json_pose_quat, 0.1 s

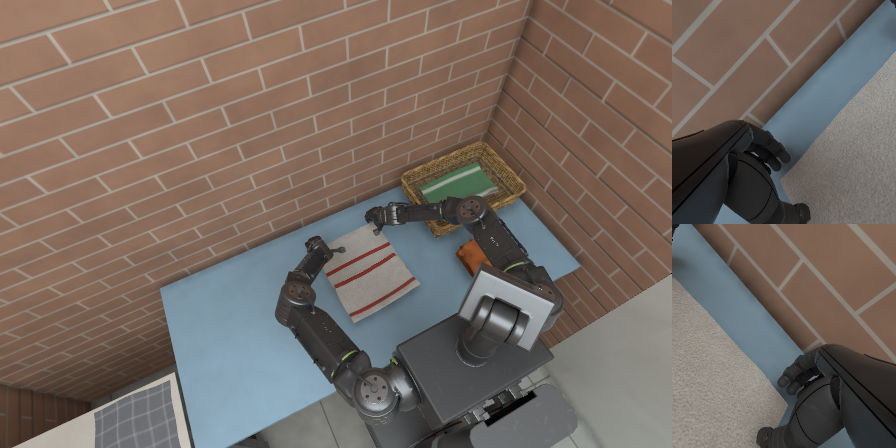R 658 -121 33, 0 1 -100, 99 16 0, 44, tips 13 11 104, 18 68 105, 4 68 105, -11 69 102, -23 70 92. L 654 115 34, 0 0 -100, -99 12 0, 43, tips 12 -12 104, 18 -68 105, 3 -68 105, -10 -69 102, -23 -69 92. Base. Camera -19 279 1328, 50 -18 -85, -45 -89 -7
{"right": {"position": [0.658, -0.121, 0.033], "rotation": [0.004, -0.647, -0.762, -0.001], "gripper": 0.044, "thumb": [0.013, 0.011, 0.104], "index": [0.018, 0.068, 0.105], "middle": [0.004, 0.068, 0.105], "ring": [-0.011, 0.069, 0.102], "little": [-0.023, 0.070, 0.092]}, "left": {"position": [0.654, 0.115, 0.034], "rotation": [0.000, -0.664, 0.747, -0.001], "gripper": 0.043, "thumb": [0.012, -0.012, 0.104], "index": [0.018, -0.068, 0.105], "middle": [0.003, -0.068, 0.105], "ring": [-0.010, -0.069, 0.102], "little": [-0.023, -0.069, 0.092]}, "base": [0.000, 0.000, 0.000]}

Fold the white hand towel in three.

{"right": {"position": [0.658, -0.121, 0.030], "thumb": [0.013, 0.012, 0.104], "index": [0.018, 0.067, 0.105], "middle": [0.003, 0.067, 0.105], "ring": [-0.011, 0.068, 0.102]}, "left": {"position": [0.653, 0.115, 0.030], "thumb": [0.012, -0.011, 0.104], "index": [0.018, -0.067, 0.105], "middle": [0.003, -0.067, 0.105], "ring": [-0.010, -0.068, 0.102]}}
